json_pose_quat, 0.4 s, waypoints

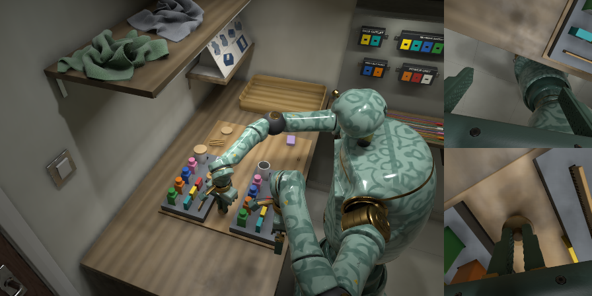R 545 85 57, 0 0 -100, 92 -38 0, 13. L 319 266 230, 0 0 -100, 0 -100 0, 110. Base. Camera 328 828 1058, 20 -72 -67, -97 -25 -3
{"right": {"position": [0.545, 0.085, 0.057], "rotation": [0.003, 0.831, 0.556, 0.000], "gripper": 0.013}, "left": {"position": [0.319, 0.266, 0.230], "rotation": [0.000, 1.000, 0.000, -0.001], "gripper": 0.110}, "base": [0.000, 0.000, 0.000]}

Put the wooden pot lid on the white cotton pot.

{"right": {"position": [0.492, 0.059, 0.148], "rotation": [0.002, 0.831, 0.556, -0.001], "gripper": 0.009}, "left": {"position": [0.318, 0.266, 0.230]}}
